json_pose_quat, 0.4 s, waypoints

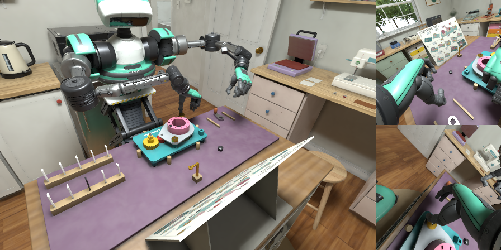R 393 117 94, -1 -1 -100, -15 99 -1, 48, tips 27 13 124, 24 77 125, 6 77 125, -10 40 66, -22 39 60. L 518 252 179, 1 -47 -88, -88 41 -23, 30, tips 15 -16 107, 16 -78 108, 6 -43 74, -10 -40 66, -21 -39 60. Base. Camera 1005 -380 558, -64 52 -57, 61 79 4
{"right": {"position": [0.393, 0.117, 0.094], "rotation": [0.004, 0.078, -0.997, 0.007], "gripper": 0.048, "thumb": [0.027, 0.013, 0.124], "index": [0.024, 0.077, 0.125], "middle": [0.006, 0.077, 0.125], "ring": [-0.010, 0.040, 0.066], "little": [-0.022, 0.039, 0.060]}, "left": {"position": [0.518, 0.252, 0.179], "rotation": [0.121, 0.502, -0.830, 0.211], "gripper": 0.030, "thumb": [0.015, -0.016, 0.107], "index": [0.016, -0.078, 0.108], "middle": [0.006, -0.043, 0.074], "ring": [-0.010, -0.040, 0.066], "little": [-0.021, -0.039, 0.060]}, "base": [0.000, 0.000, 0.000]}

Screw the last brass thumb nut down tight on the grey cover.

{"right": {"position": [0.412, 0.098, 0.094], "rotation": [0.001, 0.080, -0.997, 0.005], "gripper": 0.040, "thumb": [0.010, 0.021, 0.124], "ring": [-0.010, 0.040, 0.065], "little": [-0.021, 0.039, 0.060]}, "left": {"position": [0.519, 0.252, 0.178], "rotation": [0.122, 0.502, -0.830, 0.211], "ring": [-0.010, -0.040, 0.065]}, "base": [0.000, 0.000, 0.001]}
